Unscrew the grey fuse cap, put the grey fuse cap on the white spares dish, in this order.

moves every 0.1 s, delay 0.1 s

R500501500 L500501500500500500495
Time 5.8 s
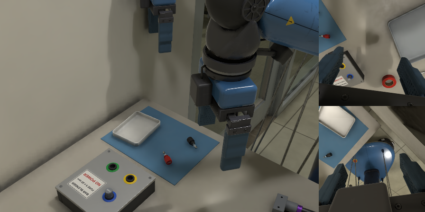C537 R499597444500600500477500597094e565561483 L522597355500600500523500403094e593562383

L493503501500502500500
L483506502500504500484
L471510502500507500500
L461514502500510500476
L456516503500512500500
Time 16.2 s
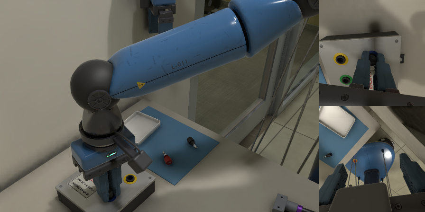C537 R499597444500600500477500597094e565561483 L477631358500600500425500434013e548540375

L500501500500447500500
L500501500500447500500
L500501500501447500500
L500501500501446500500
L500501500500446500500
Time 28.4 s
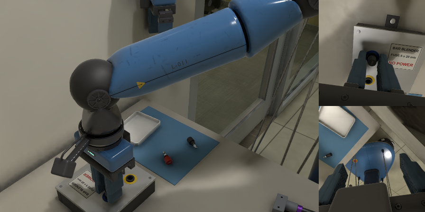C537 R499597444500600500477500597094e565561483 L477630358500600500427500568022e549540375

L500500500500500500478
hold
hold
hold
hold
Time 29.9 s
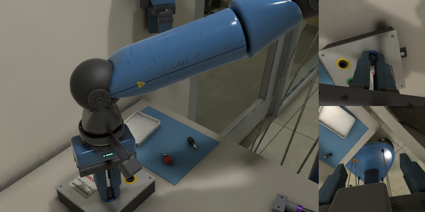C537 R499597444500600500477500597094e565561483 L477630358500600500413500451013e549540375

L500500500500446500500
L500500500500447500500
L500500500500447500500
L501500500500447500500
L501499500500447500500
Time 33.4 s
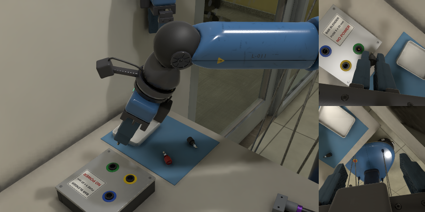C537 R499597444500600500477500597094e565561483 L482619387452587513523498597013e590561387

L507515543504504518500
L507518544504504518500
L507522544504504517500
L506522536503503513500
L504519525502502508500
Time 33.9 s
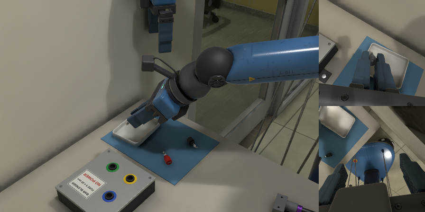C537 R499597444500600500477500597094e565561483 L486627408431569522530500596013e602563389

L502511513502501504500
hold
hold
hold
L501505504
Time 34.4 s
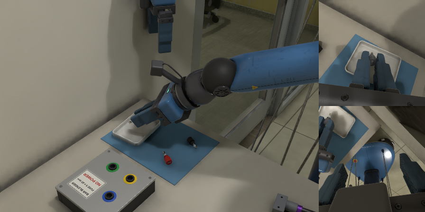C537 R499597444500600500477500597094e565561483 L486631413427564524531499595013e602563389

L501510508
L501511507
L501511503
L500509501
L500507501
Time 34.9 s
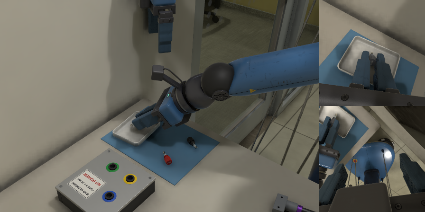C537 R499597444500600500477500597094e565561483 L487636415427564524531500595013e600563390

hold
hold
L500501500499500500513
hold
hold
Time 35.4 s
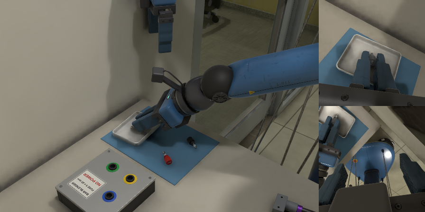C537 R499597444500600500477500597094e565561483 L487637416427564523531500595013e600563390

hold
hold
hold
L501499500
L502493499
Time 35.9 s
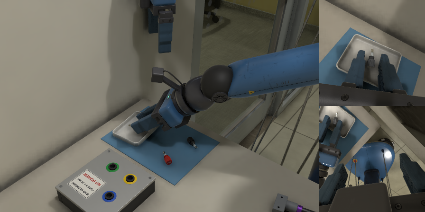C537 R499597444500600500477500597094e565561483 L487637416427564523531500595026e600563390

L505485498500500500524
L513478496
L522474493500500500540
L528472491500500500540
L531473490501500500530
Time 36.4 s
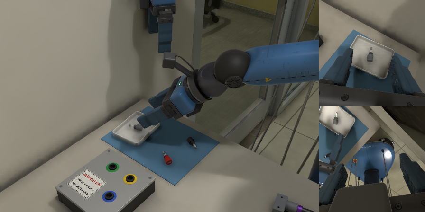C537 R499597444500600500477500597094e565561483 L496624413427565523531500595078e614563387

L527479491
L519486494
L509493497
hold
hold
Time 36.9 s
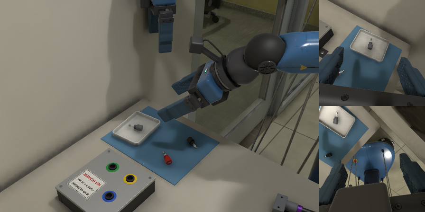C537 R499597444500600500477500597094e565561483 L505617410427564524531499595094e625561386

L500501500
hold
hold
hold
hold
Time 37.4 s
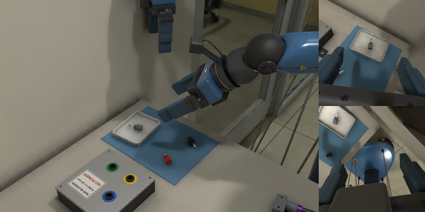C537 R499597444500600500477500597094e565561483 L505617410427564524531499595094e625561386

hold
hold
hold
hold
hold
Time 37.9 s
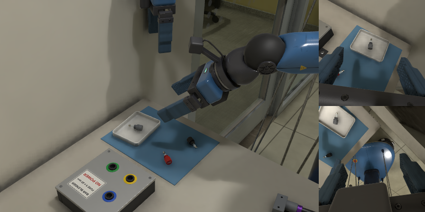C537 R499597444500600500477500597094e565561483 L504617410427564524531499595094e625561386

hold
hold
hold
hold
hold
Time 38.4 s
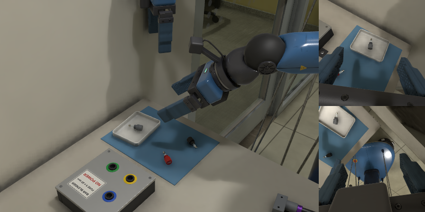C537 R499597444500600500477500597094e565561483 L505617410427564524531499595094e625561386

done
